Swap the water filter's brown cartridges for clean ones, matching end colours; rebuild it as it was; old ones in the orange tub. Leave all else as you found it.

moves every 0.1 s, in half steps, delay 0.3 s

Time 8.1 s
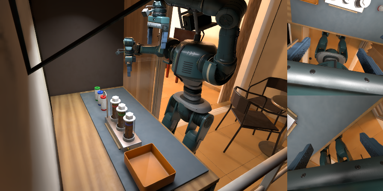C526 R484599539504600500500500600110e495568609 L520533460500600500450500587110e582493420

hold
R500500500
hold
hold
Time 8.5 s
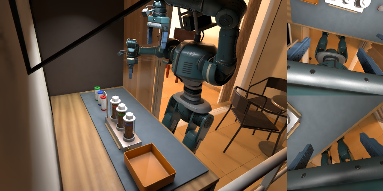C526 R486600534500600500500500600110e491571605 L520533460500600500450500587110e582493420

R496500487500518500460e490494489 L495530495500500500460
R494502475500542500460e483486481 L490560487500500500460
R490504463500564500460e477480473 L484584478500500500460
R489504455500580500460e472478468 L480596475500500500460
R488502451500588500500e469484458 L477600471
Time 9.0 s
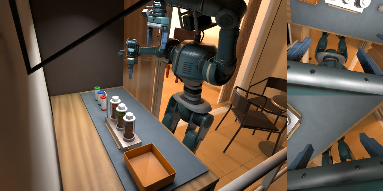C526 R485599533500600500505500600105e490570604 L519535460499600500450500587105e581493419

R485502448500590498500e470488454 L475600470
R485504446500590498500e472490452 L472598466
R485504446500590500500e476498449 L472596464
R487504445500590500500e477490447 L470594462
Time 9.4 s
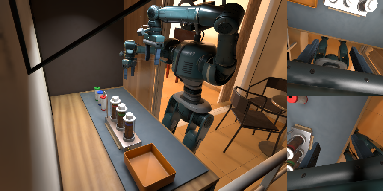C526 R483600524500600500556500583069e485566597 L515554455500600500450500587069e578499414

R487504445500588500500e478482453 L465590459
R485504448500588500500e481492448 L462590455500502500500
R485502446500590500500 L460586452
R485502444500590500500 L457580450
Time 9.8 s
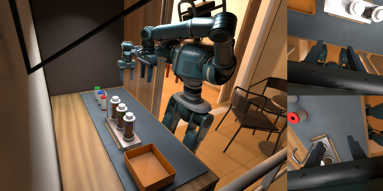C526 R480601512501600500595499531056e479565586 L509575447500600500450500587056e572506409

R487506445502588500500 L459574450
R487504445500590500500e488480453 L462560453
R487504445500590502500 L470542464
R485502448500588502500 L485522480
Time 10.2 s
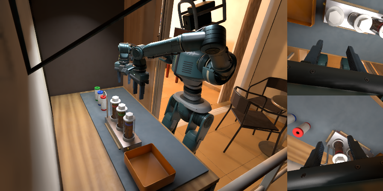C526 R476602499501600500591500459056e475564571 L499596436500600500451500587056e563519405

R485504448500588500500 L495506493
R485504448500590500500
R488504449500590500500
R489502455500588500500
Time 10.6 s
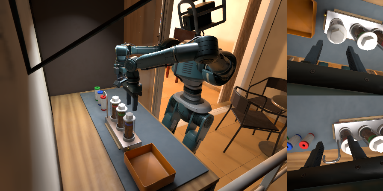C526 R474602489500600500554500416056e473562563 L494603430500600500451500587056e560524404

R490502461500586500500
R491502467500574500500
R494502475500554500500
R496500487500530500500
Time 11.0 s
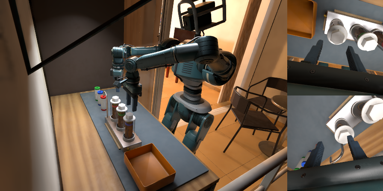C526 R471603479500600500491500400056e473562553 L494603429500600500451500587056e560524404

hold
R500500500
hold
R500504500500500500493 L498506500500500500493
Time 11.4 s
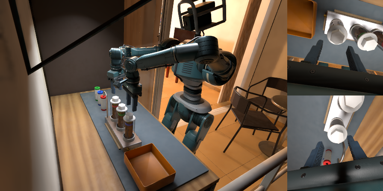C526 R470603473500600500451500413056e474562547 L494603429500600500451500587056e560524404

R492528499500502500500 L497530505500498500500e487508506
R484554501500504500500 L493554507e479518507
R486564500500504500500 L495562505
R494560499500504500500 L498558500500498500500e485536496
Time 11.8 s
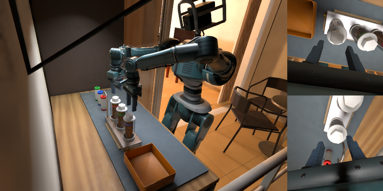C526 R469604473500600500451500413049e474563547 L494604430500600500451500587049e560524404

R500546500 L500544500e490538491
R502530500 L500530500e496528490
R500514500 L500514500e497512496
Le500506498
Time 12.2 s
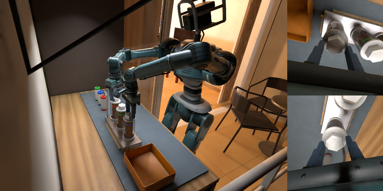C526 R467617473500600500448500414049e474568548 L493617430500600500450500586049e556530405

R500512500502500500460 L500512500500500498460
R500512500500500500460 L500512500500500498460
R500512500500500498460 L502512500500500498460
R498512498500500498460 L500512500502500500462
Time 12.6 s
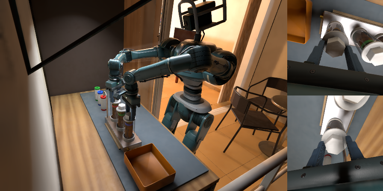C526 R467618473500600500448500414049e474569548 L493618430499600500449500586049e556533404

R500512500
hold
hold
hold
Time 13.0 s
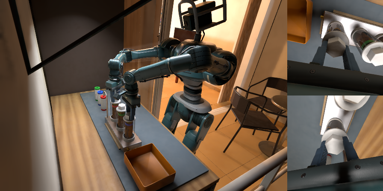C526 R467618473499600500448500414036e474569548 L493618430499600500449500586036e556533403

R500506500 L500506502
R500500500500492498500 L500502500500494500500
R500500500500454498500 L500500500500456500500
R500500500500412498500 L500500500500412500500
R500500500500394500500 L500500500500390500500e498498502
R500500500498388500500 L502500500500384500500
R500500500498388500500 L504500497500386500500e502502498
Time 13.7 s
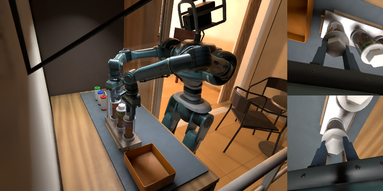C526 R467618473500600500460500408036e474569548 L493618430500600500439500579036e556533404

R500500502498390500500 L504500497500388500500
R498500502498390500500 L506500497500388500500e502496500
R498500502498390498500 L508500497500388498500e503502495
R498500502498390498500 L510500496500388498500e504498497
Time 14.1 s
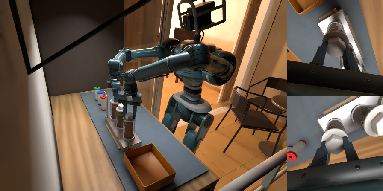C526 R467618473500600501547501412036e474567548 L492618431500600500400500500036e555532405

R498500502498390498500 L512500498500388498500e503502495
R498500502498390498500 L514500498499388496500e504498497
R498500502498390498500 L514500500499388496500e502494500
R498500502498392498500 L516500501499390496500e502500498
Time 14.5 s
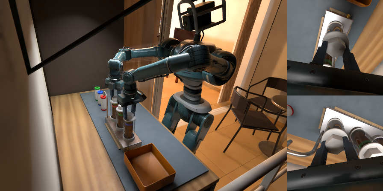C526 R467618473499600501593501464036e474566548 L491618431499600501425499434036e555532405

R498500502498390498500 L517500503499388496500e502498500
R498500500498390498500 L517500505501388496500e502502498
R498500500498390498500 L517500507501388496500e502500498
R498500500498390498500 L515500508503388495500e500494502
